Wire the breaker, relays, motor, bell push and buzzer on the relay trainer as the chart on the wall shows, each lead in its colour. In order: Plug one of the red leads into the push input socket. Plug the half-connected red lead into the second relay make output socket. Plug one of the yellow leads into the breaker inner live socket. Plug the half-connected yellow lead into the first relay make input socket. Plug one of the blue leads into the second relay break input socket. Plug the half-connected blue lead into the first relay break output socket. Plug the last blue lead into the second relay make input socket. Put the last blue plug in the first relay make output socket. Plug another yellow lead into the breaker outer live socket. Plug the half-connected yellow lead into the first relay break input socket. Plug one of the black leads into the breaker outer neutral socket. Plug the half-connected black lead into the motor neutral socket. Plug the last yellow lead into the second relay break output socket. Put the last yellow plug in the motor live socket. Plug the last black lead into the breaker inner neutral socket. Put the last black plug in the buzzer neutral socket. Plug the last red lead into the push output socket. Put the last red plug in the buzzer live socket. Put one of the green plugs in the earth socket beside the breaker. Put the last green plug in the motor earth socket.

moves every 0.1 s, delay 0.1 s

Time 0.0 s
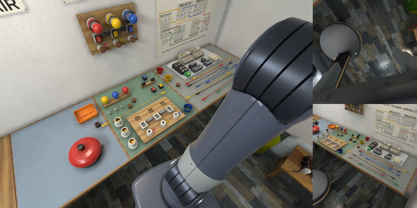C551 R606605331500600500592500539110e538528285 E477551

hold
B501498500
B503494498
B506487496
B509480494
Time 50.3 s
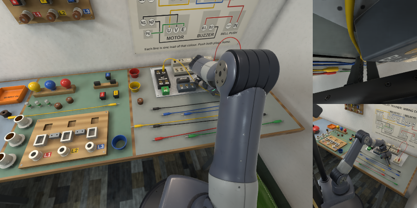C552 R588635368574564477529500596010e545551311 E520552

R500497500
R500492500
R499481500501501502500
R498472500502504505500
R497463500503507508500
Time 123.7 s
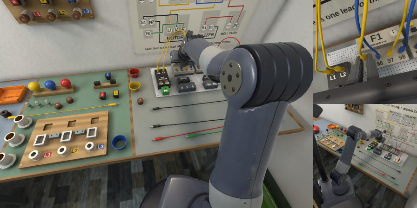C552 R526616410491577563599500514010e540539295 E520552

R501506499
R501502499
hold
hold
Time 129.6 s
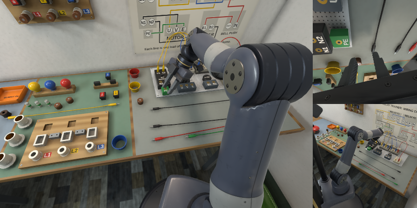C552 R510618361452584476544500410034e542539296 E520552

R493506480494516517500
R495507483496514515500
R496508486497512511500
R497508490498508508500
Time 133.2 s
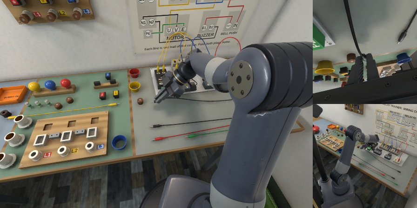C552 R499624353440577479534500406010e541537291 E520552

R502491512507482485500
R502492511508482485500
R503493512509482486500
R503493512510483487500
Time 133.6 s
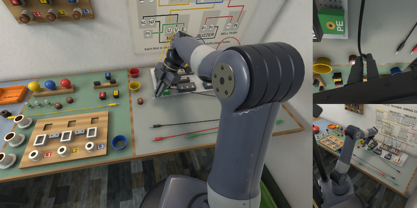C552 R500621358466591475558500419010e536539294 E520552

R503494512511483488500
R503495512512482489500
R503496512513482489500
R503495512514482490500
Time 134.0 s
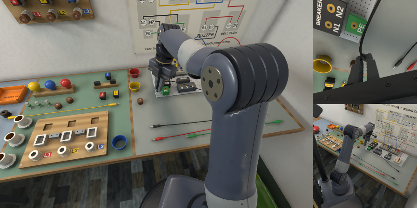C552 R501619363486598483575500434010e532540294 E520552

R503495512514483491500
R503496513515483492500
R503496513516482493500
R504496512516482494500
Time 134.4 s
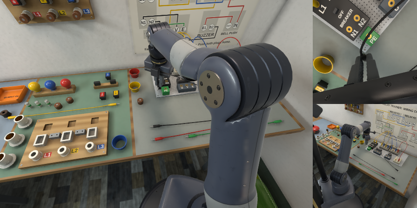C552 R502617370503600506592500460010e529538290 E520552

R504495512516483495500
R503495513516483497500
R503495514516482498500
R503495514517482498500
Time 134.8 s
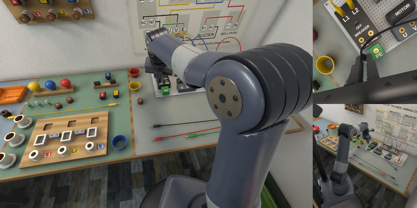C552 R503615376504595531599500486010e531534284 E520552

R503496513517483499500
R503496512516484501500
R503498512515485502500
R502502510512488502500
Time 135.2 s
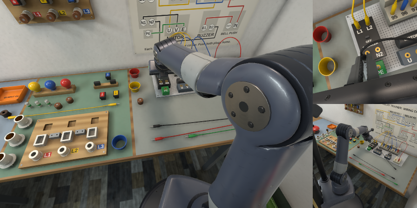C552 R504614382493585553599500512010e534531278 E520552

R502505507508491501500
R502508504504495501500
R500509502502498501500
R500508500
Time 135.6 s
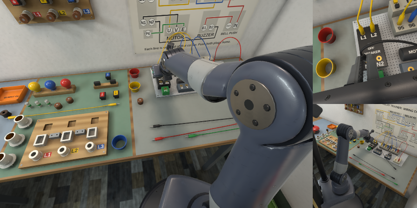C552 R504617385485579560597500524010e535531278 E520552

R501505500
R501502500
hold
hold
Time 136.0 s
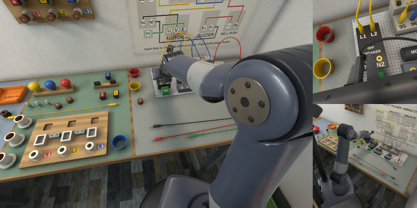C552 R504619386485578560597500524010e535532279 E520552

R501501498501500500500
R501503498
R501503498501500500500
R500504499
R500504499
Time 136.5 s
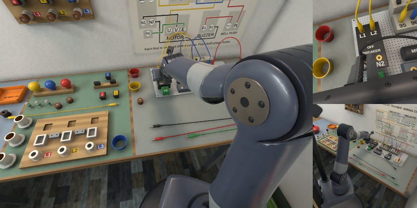C552 R505620385485578561597500524010e535532279 E520552

R501504499
hold
hold
hold
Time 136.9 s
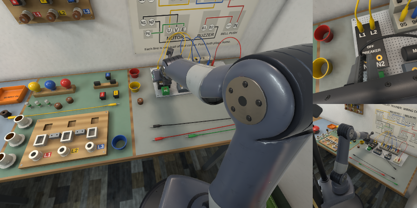C552 R504622385485577562597500524010e535532280 E520552

R501506499
R501511499
R501515499
R501517499
R501519499
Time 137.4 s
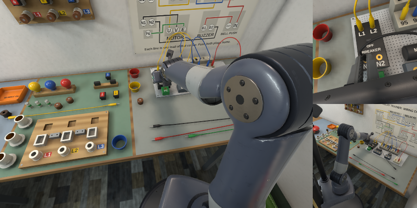C552 R504623386485577563597500524010e535532281 E520552

R501516499
R501512499
R501509499
R501503499
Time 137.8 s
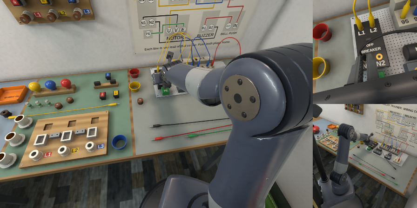C552 R504625386484575564597500524010e534533282 E520552

R501498499
R501497499
hold
hold
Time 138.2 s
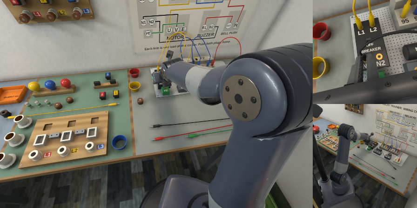C552 R504624385485577562597500524010e534533281 E520552

R501497499500500500510
R501497499500500500507
hold
hold
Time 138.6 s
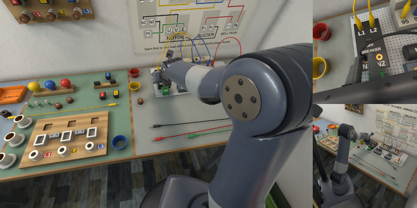C552 R504624385485577562597500524015e535532281 E520552

hold
R500501499
R500500498
R501498498
